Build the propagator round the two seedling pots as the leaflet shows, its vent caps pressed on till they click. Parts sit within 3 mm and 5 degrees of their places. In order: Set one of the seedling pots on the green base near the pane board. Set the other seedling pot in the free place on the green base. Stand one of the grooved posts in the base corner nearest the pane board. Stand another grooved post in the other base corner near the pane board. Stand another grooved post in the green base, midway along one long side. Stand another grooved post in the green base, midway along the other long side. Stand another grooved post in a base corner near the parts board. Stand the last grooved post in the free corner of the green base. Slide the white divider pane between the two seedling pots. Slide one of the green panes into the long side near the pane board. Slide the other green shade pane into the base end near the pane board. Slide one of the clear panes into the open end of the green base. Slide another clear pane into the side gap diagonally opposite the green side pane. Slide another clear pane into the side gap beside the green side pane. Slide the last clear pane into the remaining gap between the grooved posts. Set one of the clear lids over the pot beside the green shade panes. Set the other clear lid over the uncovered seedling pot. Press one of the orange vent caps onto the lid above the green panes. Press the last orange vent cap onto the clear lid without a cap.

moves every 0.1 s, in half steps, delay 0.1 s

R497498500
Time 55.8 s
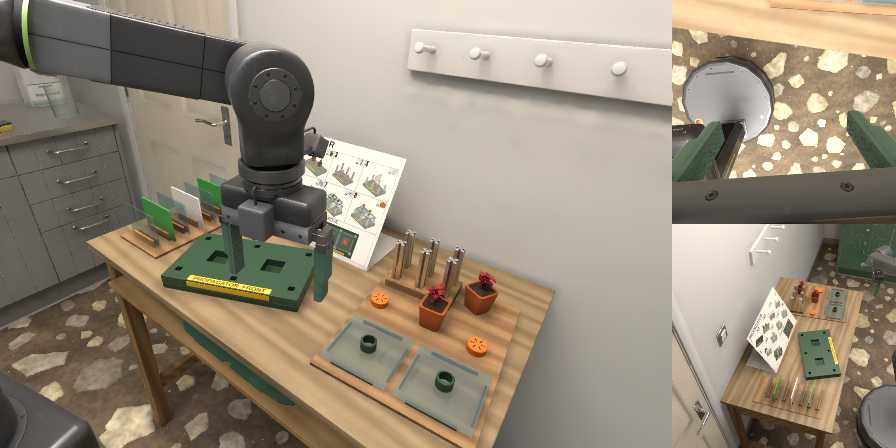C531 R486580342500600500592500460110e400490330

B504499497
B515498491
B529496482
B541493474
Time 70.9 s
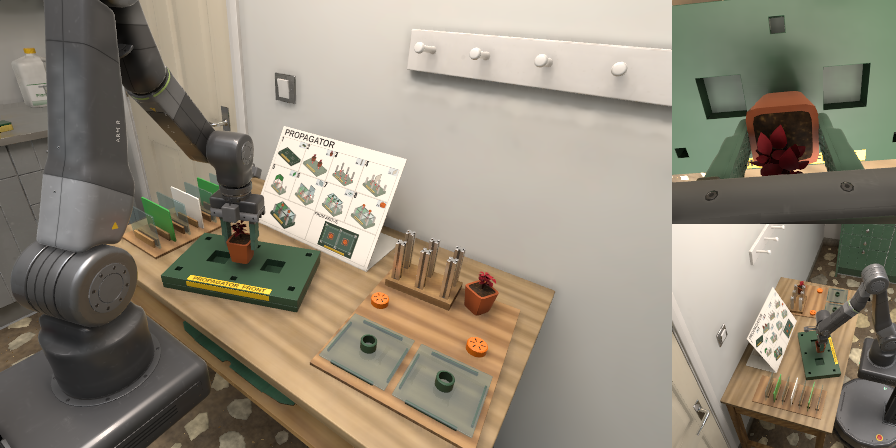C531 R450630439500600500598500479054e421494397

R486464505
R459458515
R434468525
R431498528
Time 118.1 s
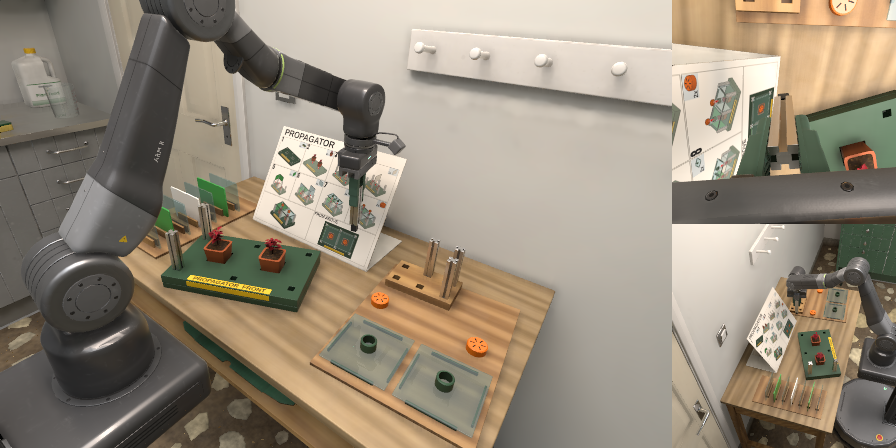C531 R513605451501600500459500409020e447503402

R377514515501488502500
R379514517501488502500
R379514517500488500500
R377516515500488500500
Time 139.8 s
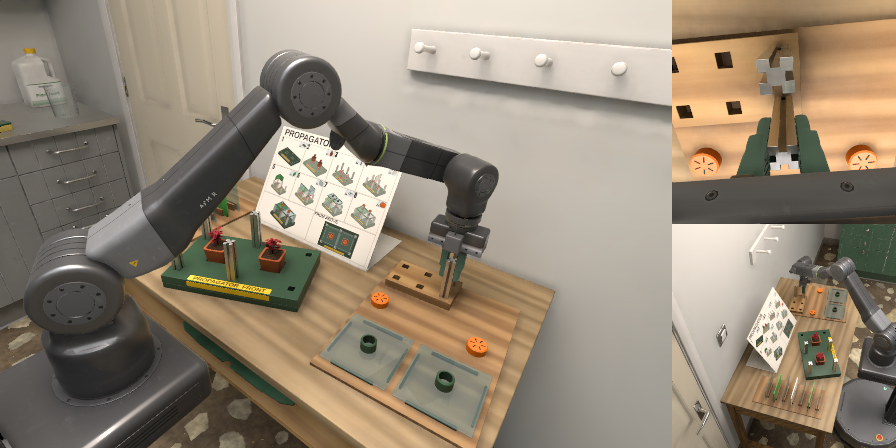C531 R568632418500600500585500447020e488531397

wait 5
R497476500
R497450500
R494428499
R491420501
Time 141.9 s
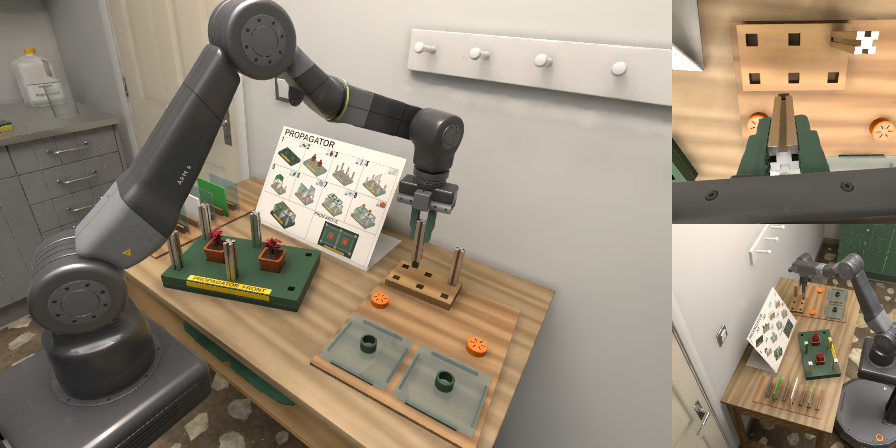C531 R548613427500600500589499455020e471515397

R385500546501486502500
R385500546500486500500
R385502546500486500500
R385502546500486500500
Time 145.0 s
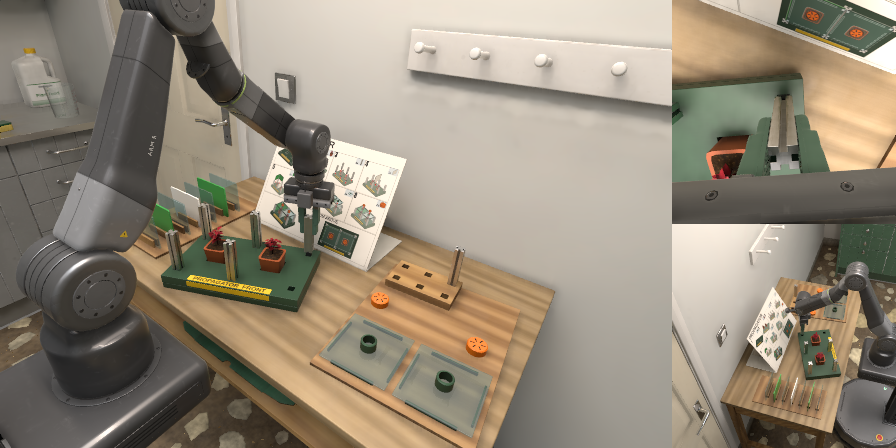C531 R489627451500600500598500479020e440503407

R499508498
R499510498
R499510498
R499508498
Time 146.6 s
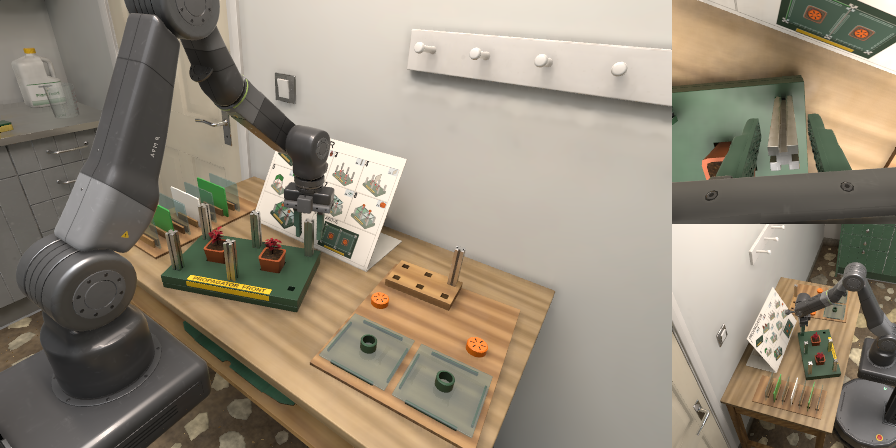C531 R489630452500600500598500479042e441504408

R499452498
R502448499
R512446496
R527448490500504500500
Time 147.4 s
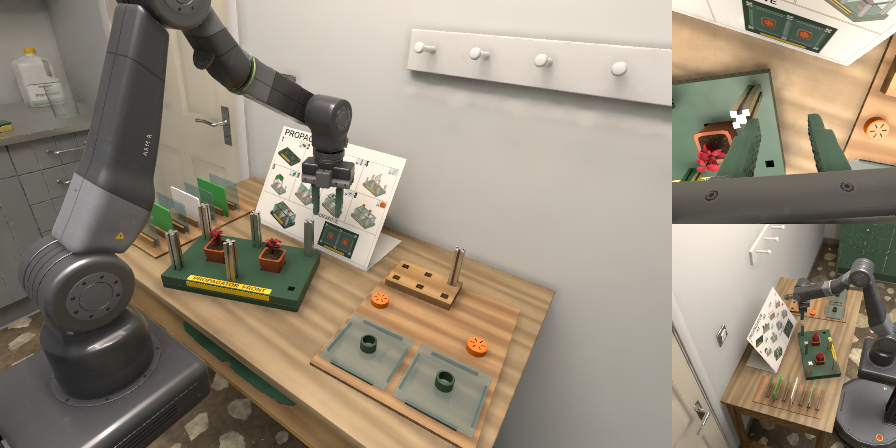C531 R503613448500600500596500473042e443501401

R620502467499514498500
R620504467499514498500
R620502467499514498500
R619502470500514500500
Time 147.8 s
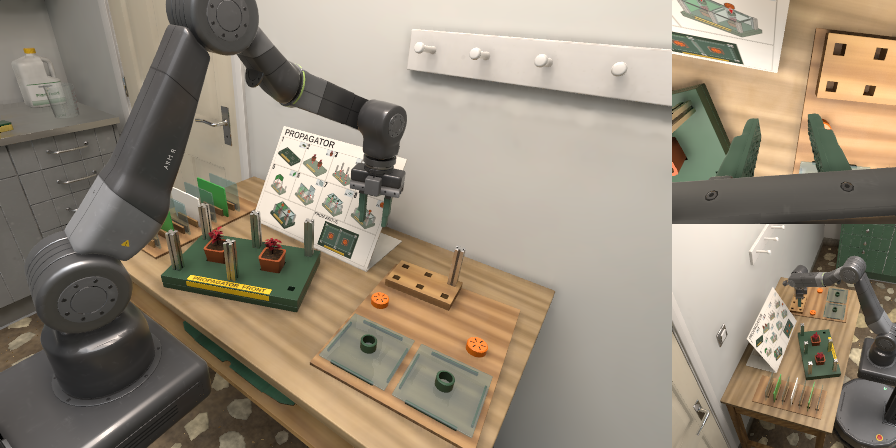C531 R530613441500600500593500463042e459509402

R619502470502514499500
R618504468500514497500
R612502470499512498500
R602502473499512498500
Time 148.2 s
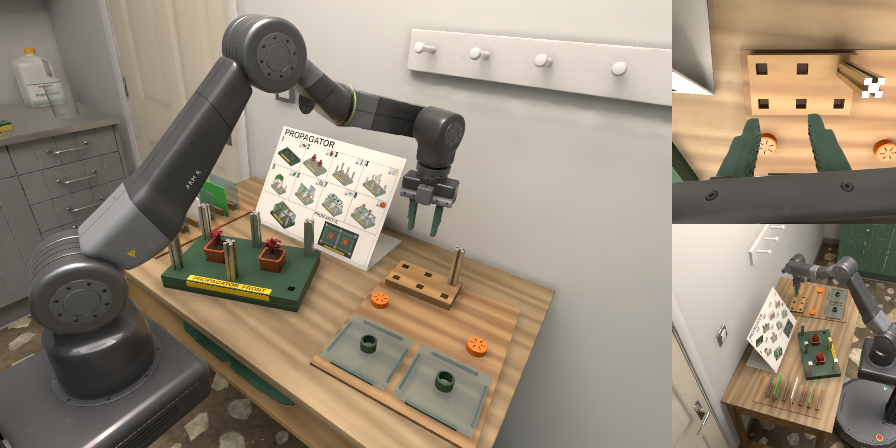C531 R557614434500600500588500453042e477522402

R576502479500510497500
R549500486502506499500
R522496494
hold
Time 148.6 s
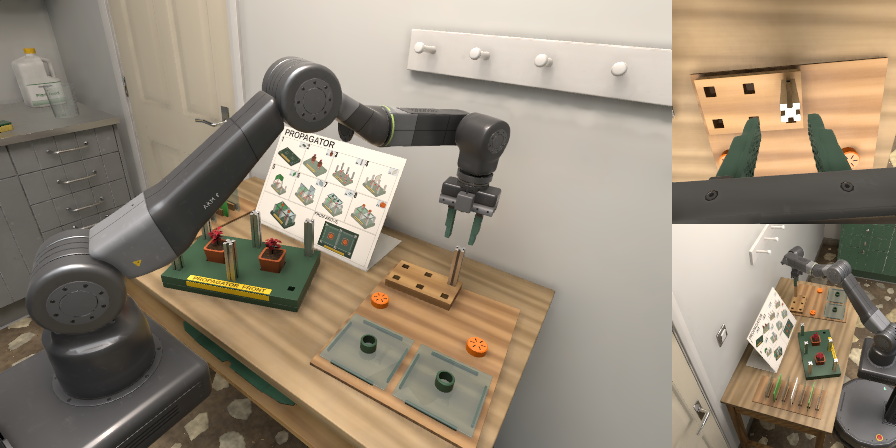C531 R575615430500600500585500447042e489535402

hold
R497498500
R498502501
R497518500
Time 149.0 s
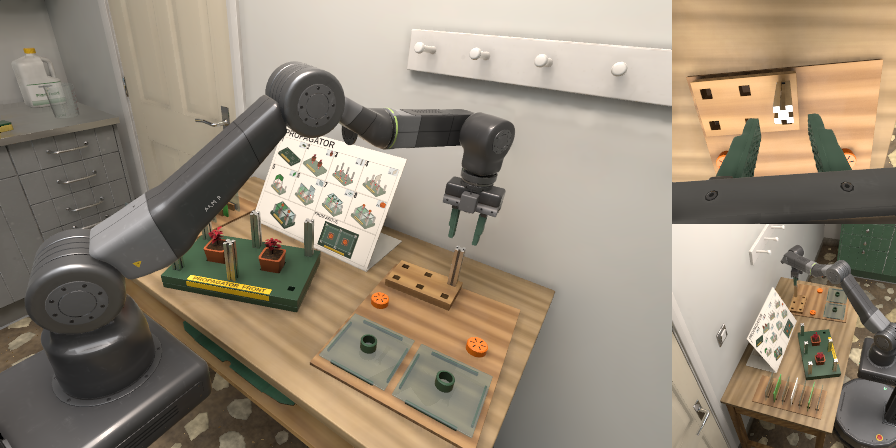C531 R576615429500600500585500447042e490536402

R497538500
R497554500
R497560500
R497552500
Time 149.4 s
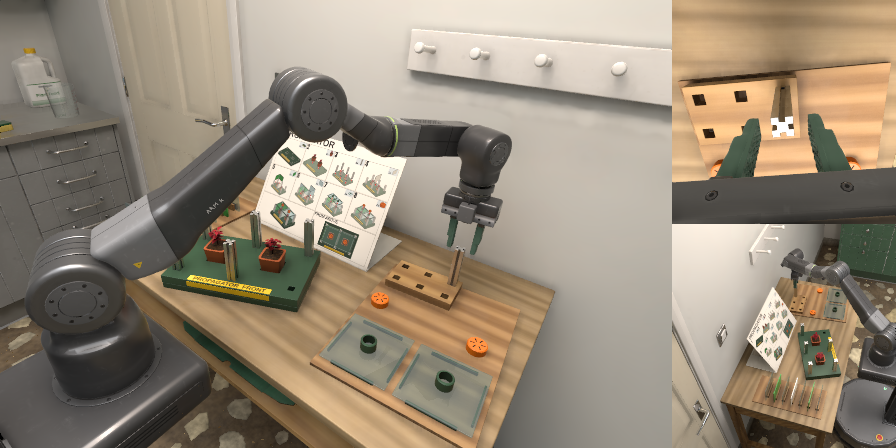C531 R576623430500600500585500447042e491538403

R497540500
R497522500
hold
hold
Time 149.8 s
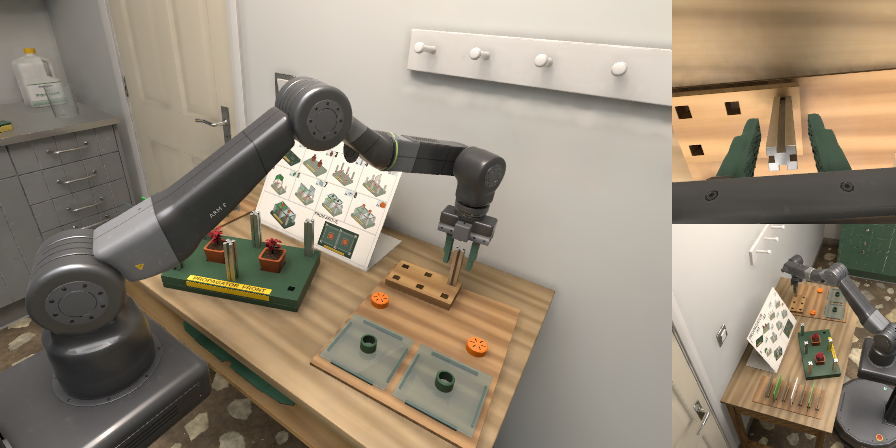C531 R576632430500600500585500447042e493542404

R497496500500500500460
R497498500500500500460
R497498500499500498460
hold
hold
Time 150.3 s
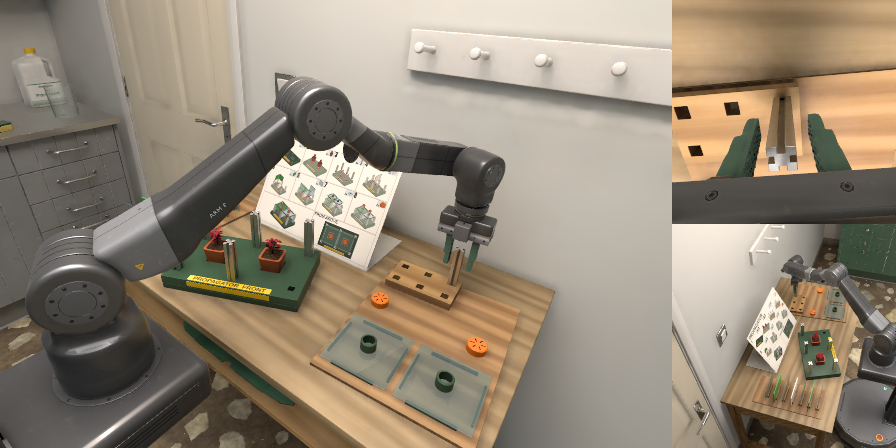C531 R576632430500600500585500447037e493542404

R497498500500500500475
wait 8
R496498501
hold
hold
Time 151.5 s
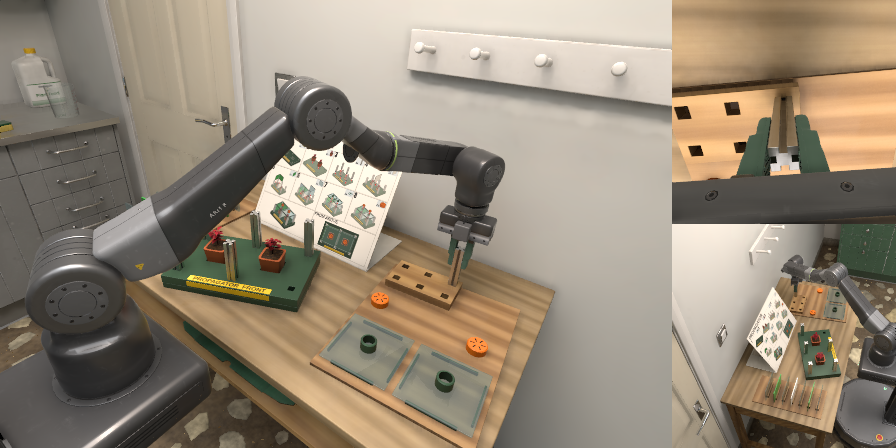C531 R576632430500600500585500447020e492541404

hold
R496476498
R494450499
R494426499
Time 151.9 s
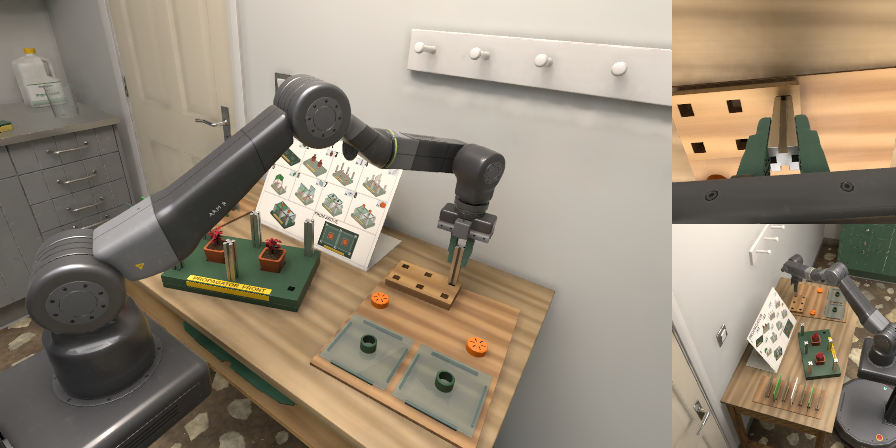C531 R576627430500600500585500447020e491539403

R492420499
R483432497500498500500
R479454498
R484474499
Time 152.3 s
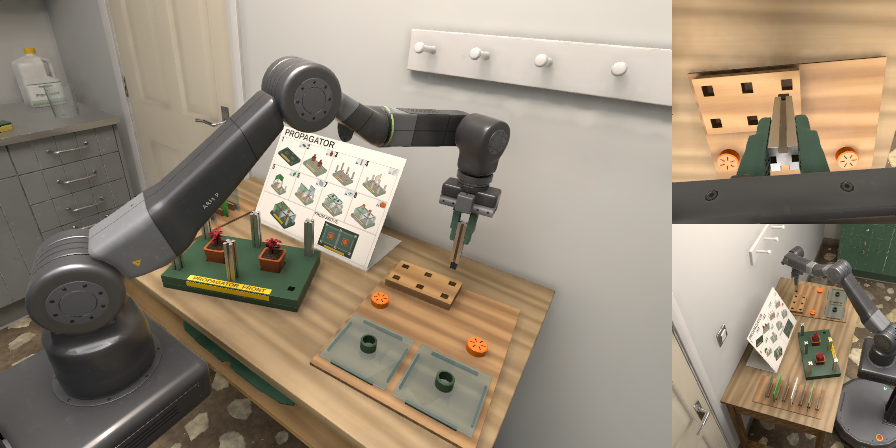C531 R574614429500600500585500448020e488534402

hold
hold
hold
R472498496500496500500
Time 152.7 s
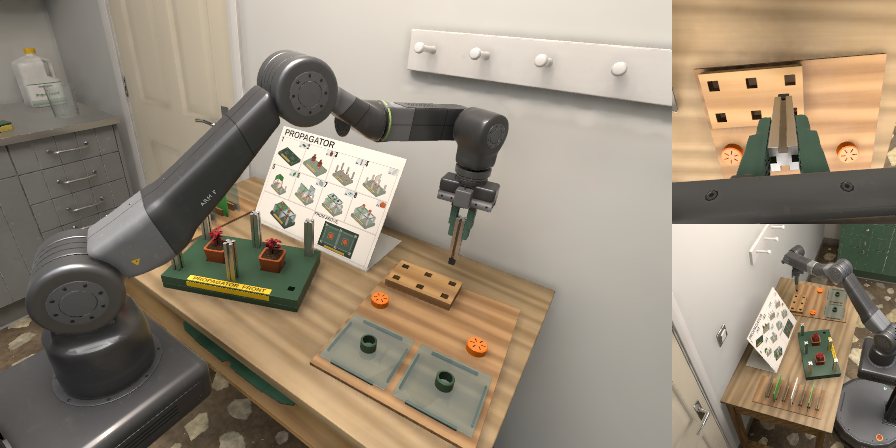C531 R573612429500600500585500448020e486532401

R444498491500494500500
R410498489502492499500
R385500485500488500500
R371500483500486500500
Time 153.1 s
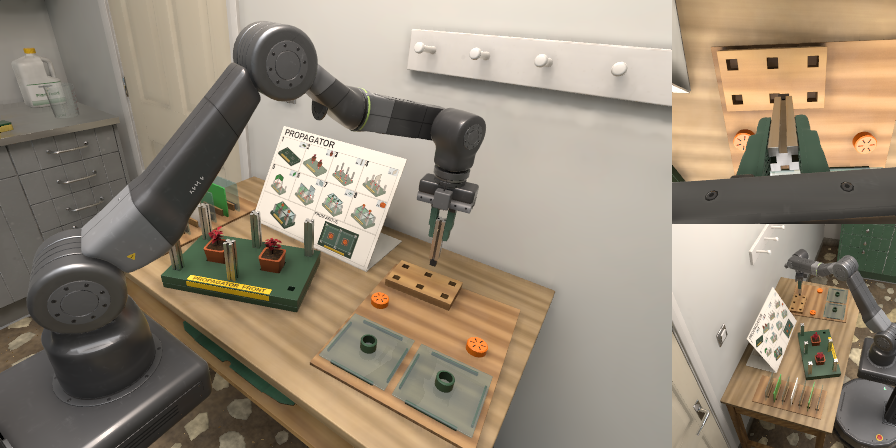C531 R558613427500600500588500452020e479522399

R368500482500486500500
R367500481498486501500
R365500482500486503500
R365502482500486503500
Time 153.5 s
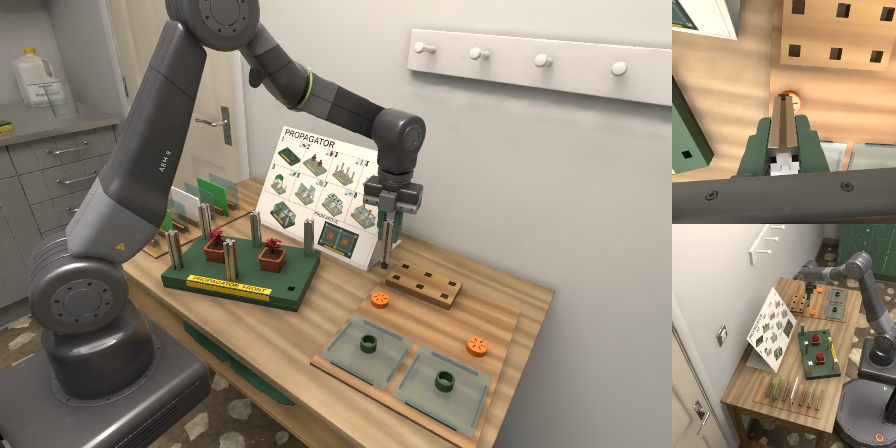C531 R530613424501600500593499462020e460506394

R365502482498488501500
R365502482500488500500
R368504482501486502500
R375512482500486503500
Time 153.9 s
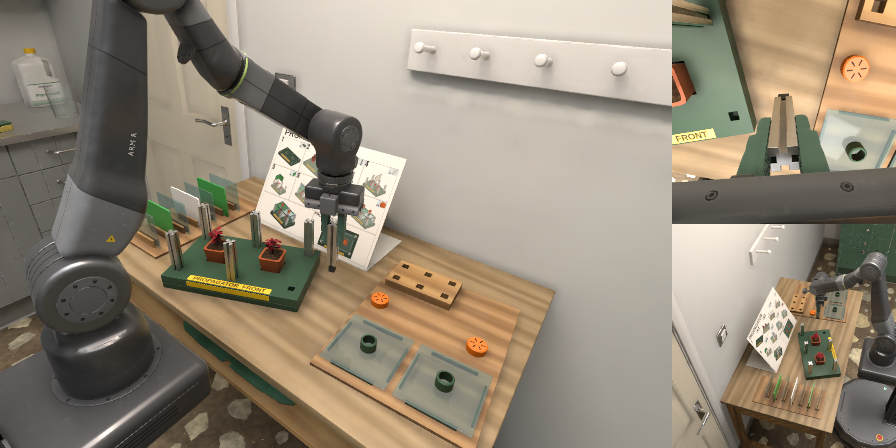C531 R500614420501600500596499472020e441495387

R389522484498488501500
R431534491
R476540498501498502500
R500528500
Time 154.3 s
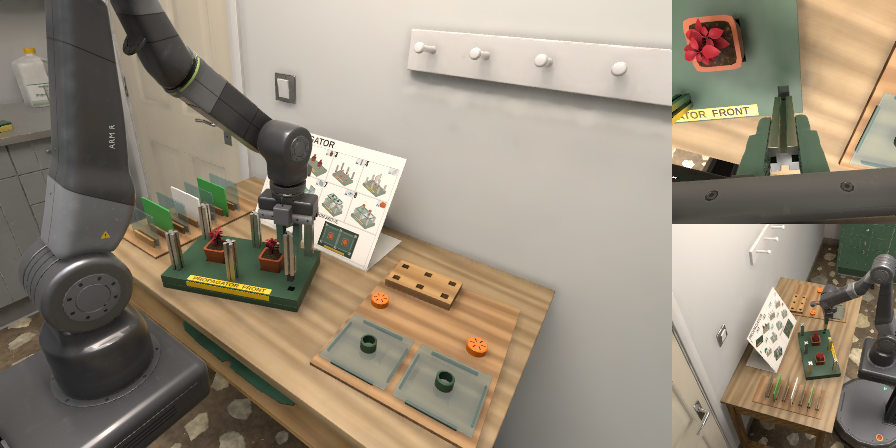C531 R481620417500600500598499479020e429492383

hold
hold
R499498498
hold
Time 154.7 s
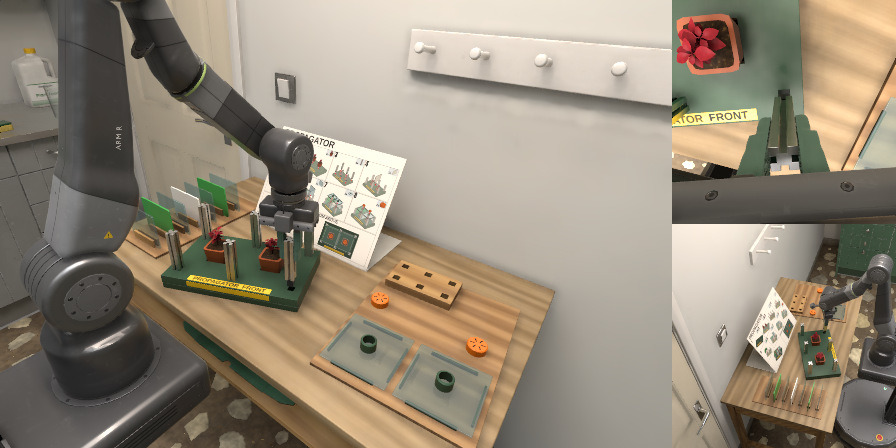C531 R481622417500600500598500479020e432492385

hold
R500500500
hold
R500500500
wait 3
R500504500
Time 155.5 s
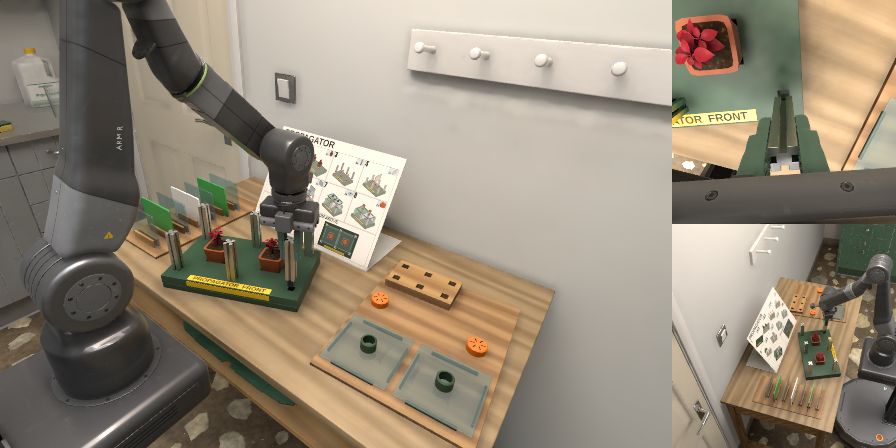C531 R481623417500600500598500479020e432493385

R500508500
R500510500
R499510498
R497510500
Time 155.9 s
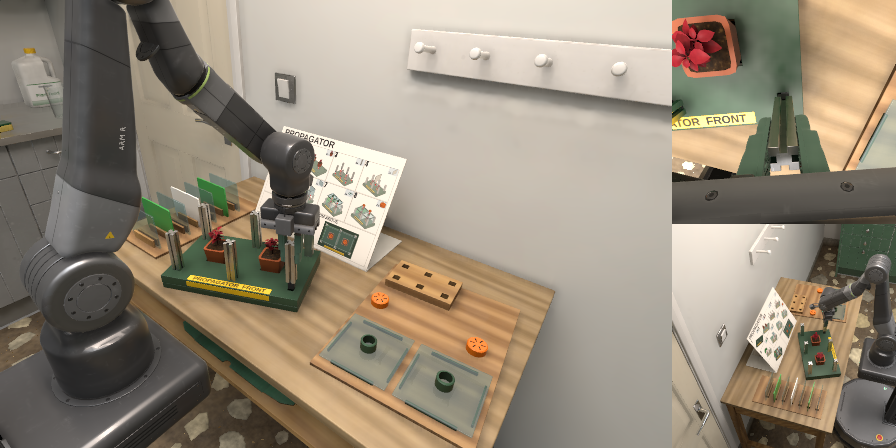C531 R482625417500600500598500479020e433493387

R497510500
R500510500
R500510500
R499510498
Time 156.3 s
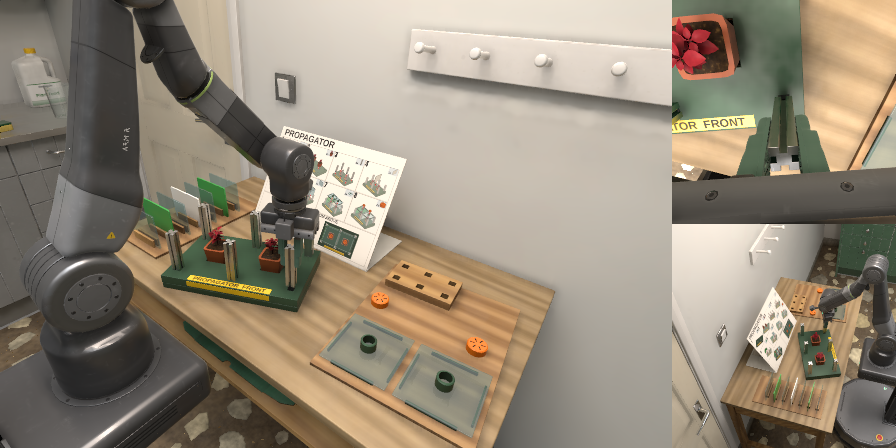C531 R482627417500600500598500479020e434494388

R499510498
R499510498
R499510498
R499508498
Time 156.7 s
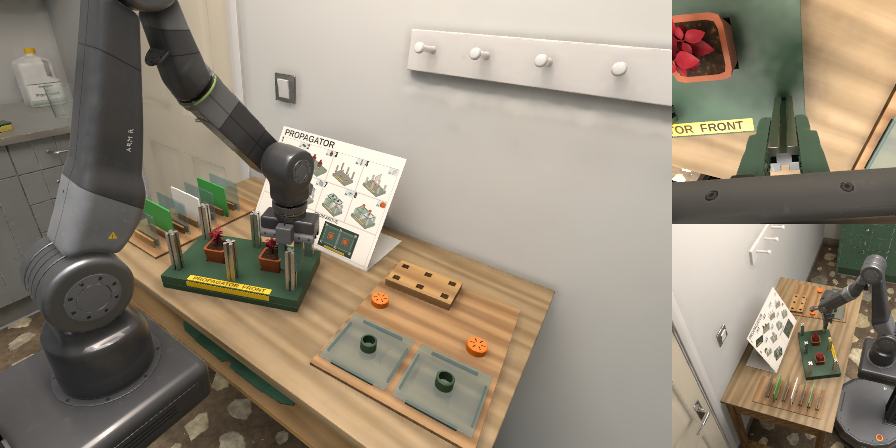C531 R482630417500600500598500479020e436495390

R499504498
hold
R500498500
hold
hold
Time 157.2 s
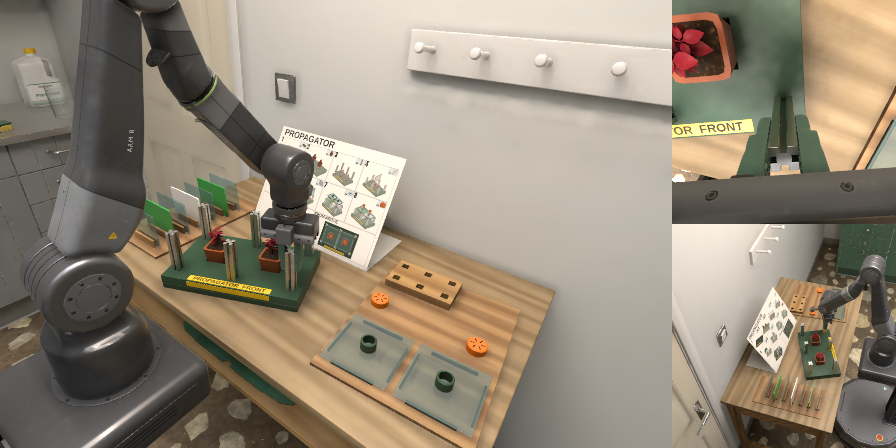C531 R482630418500600500598500479020e436495390

R499500498
hold
hold
R499500498500500500522
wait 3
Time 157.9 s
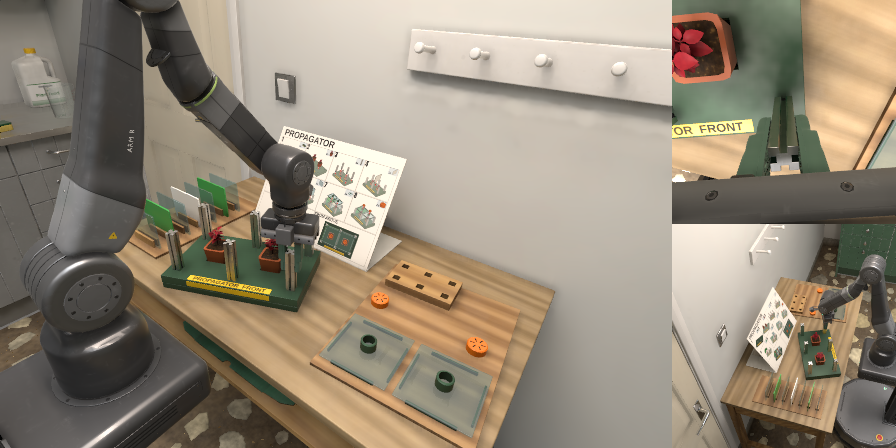C531 R482630417500600500598500479020e436495390

hold
hold
R499488498
R499470498
R500456500
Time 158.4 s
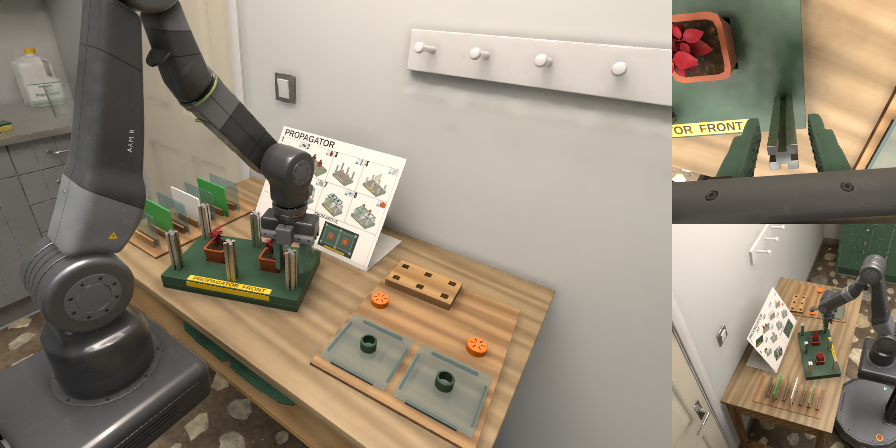C531 R482629417500600500598500479042e436495390

R498448501
R492446506500498500500
R482446516500492500500
R459456539500482500497
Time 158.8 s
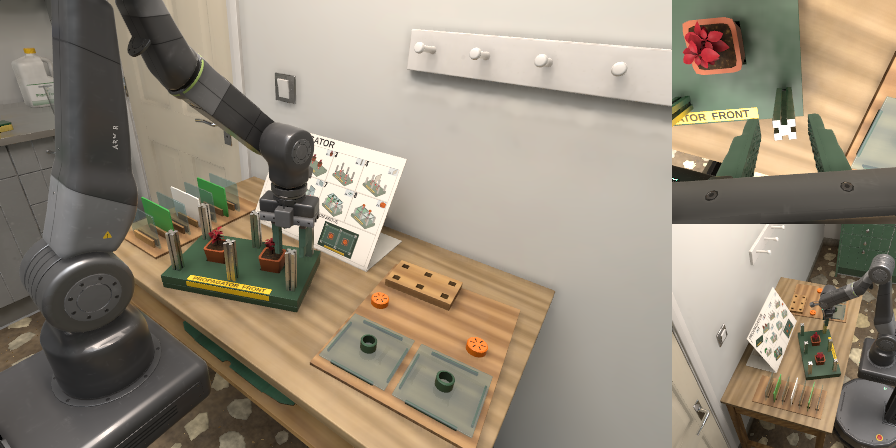C531 R481619418500600500598500479042e429492383

R431474568500470500500
R414490585500462500500
R407498590500460500500
R407500590501460502496
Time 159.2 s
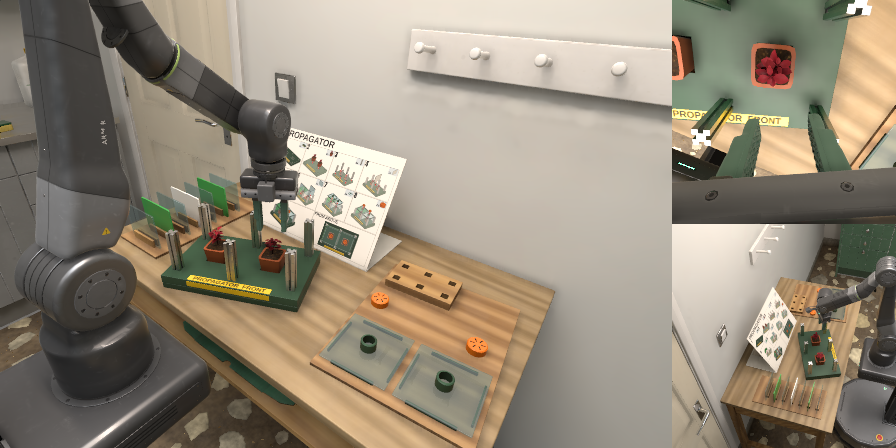C531 R468612431501600500600499500039e422490382

R407500590501460502500
R408502592501460502497
R407502593501460502500
R407502593501460502500
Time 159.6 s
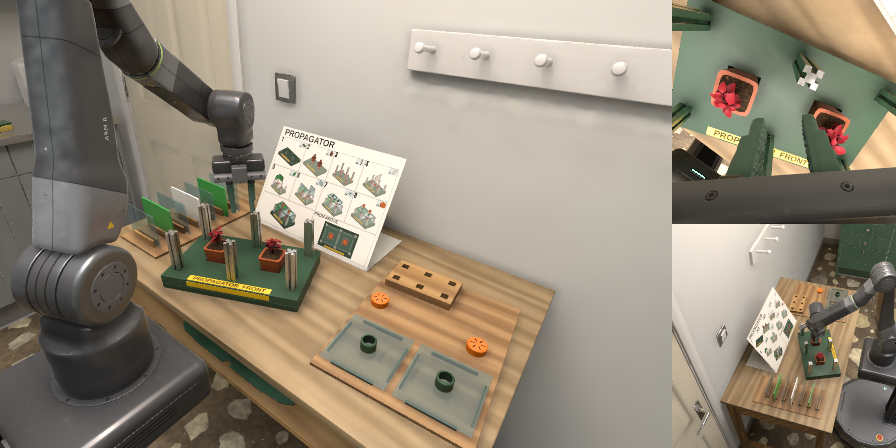C531 R448612451501600499595499530032e416492390

R407502590501460502500
R407502590501458502495
R408500592501458502500
R412500589501460502500
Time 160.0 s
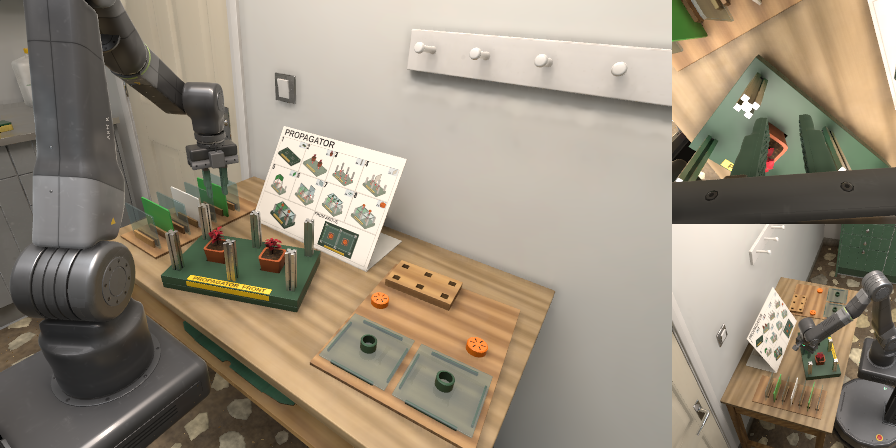C531 R427612471501600499582500558027e410496402

R415502584501462502500
R427502570501468502500
R448500550501478502500
R471498528501488502497
